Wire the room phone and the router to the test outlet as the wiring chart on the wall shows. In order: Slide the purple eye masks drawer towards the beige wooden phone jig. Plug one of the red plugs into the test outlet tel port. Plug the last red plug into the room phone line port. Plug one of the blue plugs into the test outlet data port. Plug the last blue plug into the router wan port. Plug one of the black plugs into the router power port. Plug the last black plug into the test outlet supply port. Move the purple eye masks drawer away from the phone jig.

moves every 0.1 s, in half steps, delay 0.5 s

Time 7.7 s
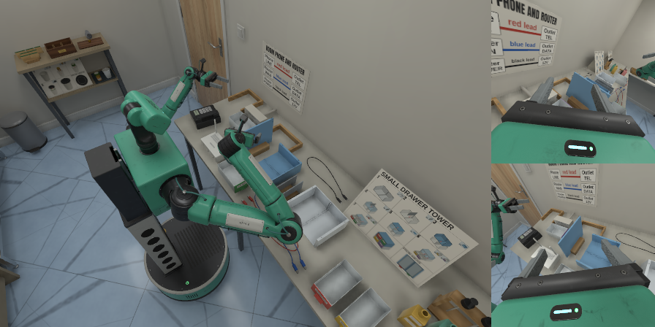C551 R497697454525549583595504470110e535727355 L466722574592513463465484408069e358779559

L523568514506462532500
L521564513508462533500
L519564513508460531500
L519564513510460531500
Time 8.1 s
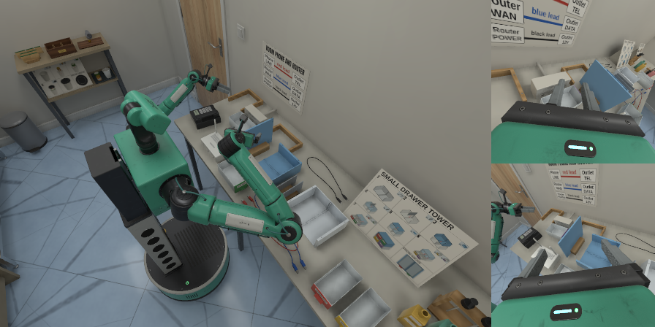C551 R497697454525549583595504470110e535726355 L471737577591538483492476403033e352773562

L519568513508462531500
L517568513506466528500
L511564509505474522500
L508556505503482516500
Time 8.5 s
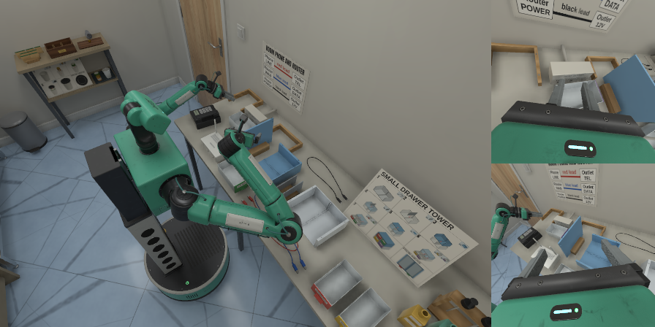C551 R497697454525549583595504469110e535726355 L476752581580560511526482405033e353769566

L504542502501490508500
L500526500
L498512498500498502500
hold
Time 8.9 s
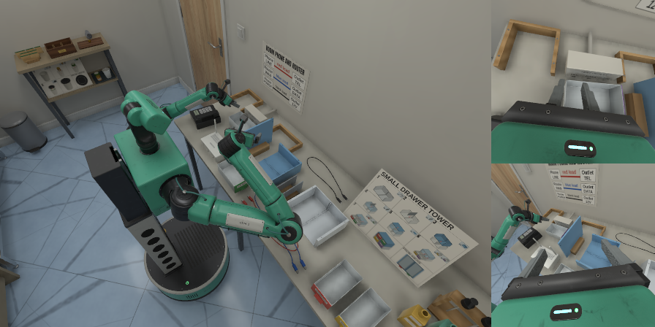C551 R497698454525549583595504469110e535726355 L481767584559574533553496415033e365770566

hold
hold
hold
hold
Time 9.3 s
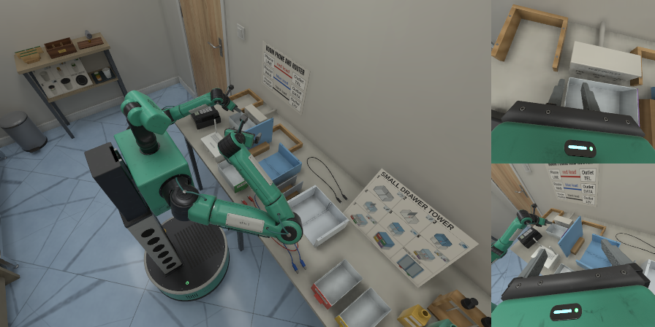C551 R497697454525549583595504470110e535726355 L481776585552576538558500419033e368772564

hold
L496496498
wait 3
L500512502
L500526506e497516490
L500538506
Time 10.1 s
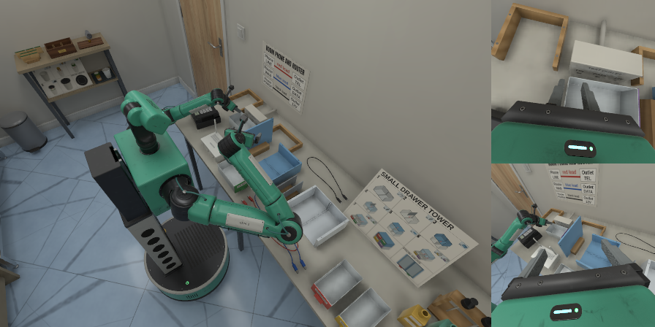C551 R497697454525549583595504470110e535726355 L481776584552577538559500419033e369773564

L500542504500500498500
L500534502
L498520500
L498508498
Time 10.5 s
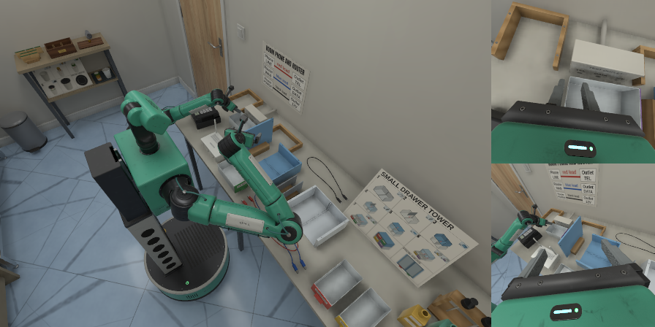C551 R497697454525549583595504470110e535726355 L481778585552577538559500419033e368773564

hold
hold
L498498500500500500466
hold
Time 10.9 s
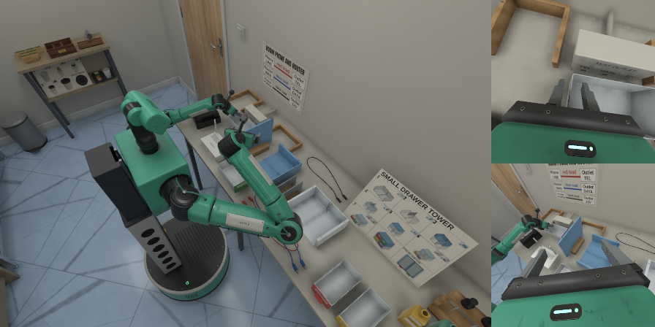C551 R497697454525549583595504470110e535726355 L482786586552576538559500419033e366776562

hold
hold
hold
hold
L496496506
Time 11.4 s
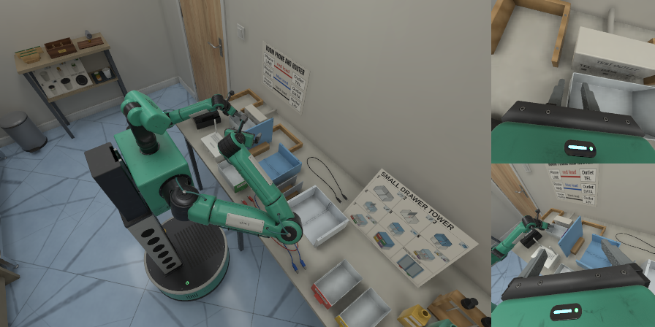C551 R497697454525549583595504470110e535726355 L482787586552576538559500419030e366777562

L489496517
L480496531500502500500
L473496542
L471496548
L471496548
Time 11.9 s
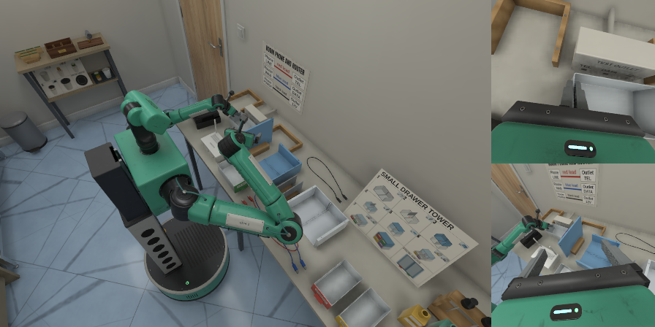C551 R497697454525549583595504470110e535726355 L481787586552576538559500419004e366777562

L471496548
L471496548500502500500
L471496548
L471496550
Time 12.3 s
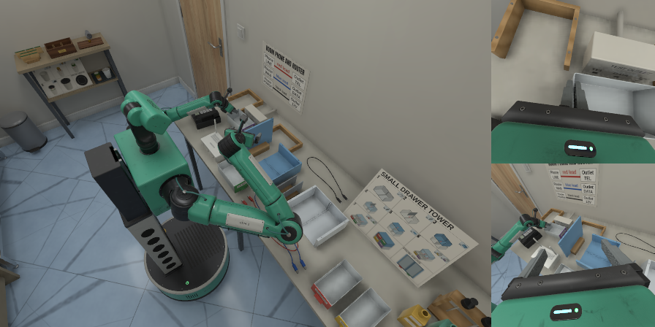C551 R497697454525549583595504470110e535726355 L477787594552577537558500418004e361774563

L471498548
L471496548
L471496548
L471496548500502500500
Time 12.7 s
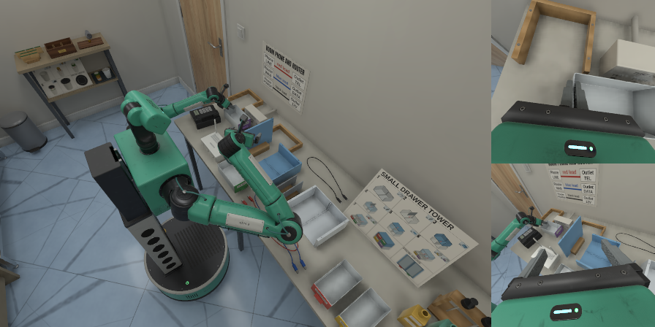C551 R497697454525549583595504470110e535726355 L471786605553577537557500418004e356770565

L471496548
L471496548
L469496548
L471496546
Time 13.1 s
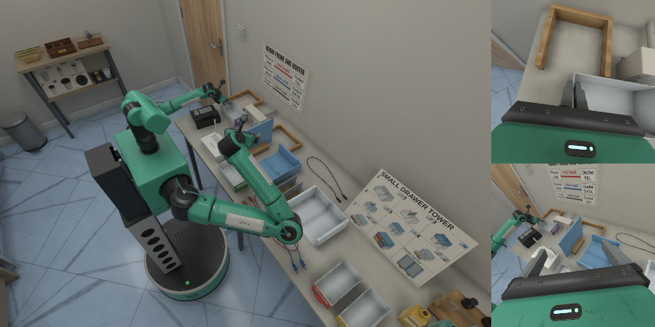C551 R497697454525549583595504470110e535726355 L465786616553577537557500418004e351767566

L475496541500502498500
L482496529
L487496515
hold
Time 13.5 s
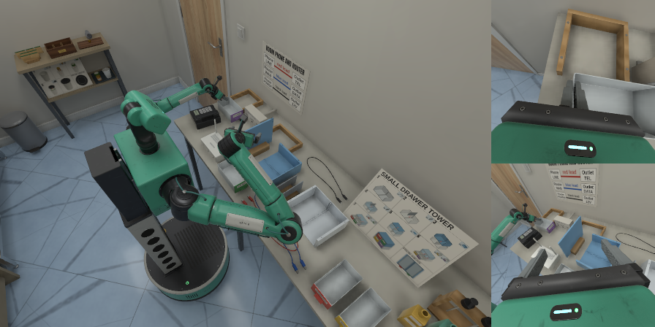C551 R497697454525549583595504470110e535726355 L459786628553577536556500417004e348764567

L498496498
hold
hold
hold
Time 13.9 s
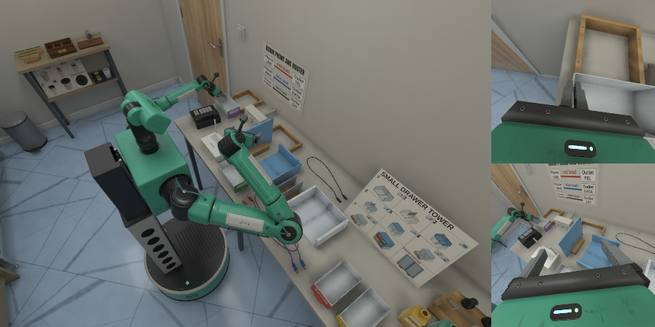C551 R497697454525549583595504470110e535726355 L454787636554576535555500417004e347761568

hold
L500496496
hold
hold
hold
L500496498500500500524
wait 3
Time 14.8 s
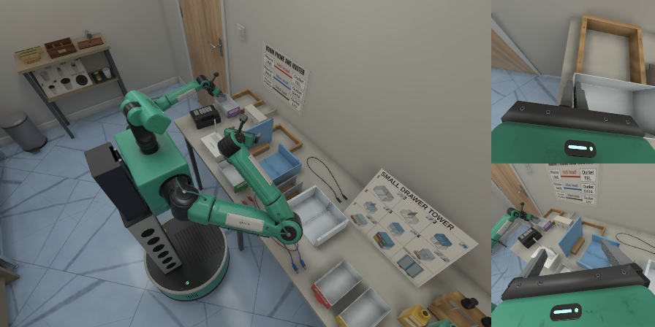C551 R497697454525549583595504470110e535726355 L454786636554576536555500417004e347761568

L498488498
L498472496
L494446494
L491418491e503480510
L485396489
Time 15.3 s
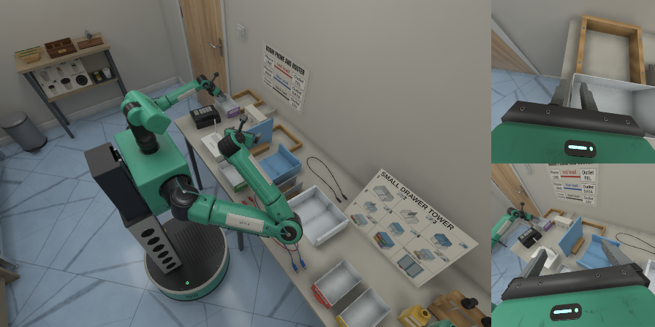C551 R497697454525549583595504470110e535726355 L454786636554576536555500417028e347761568

L479388483
L477392482
L479410483
L485434487
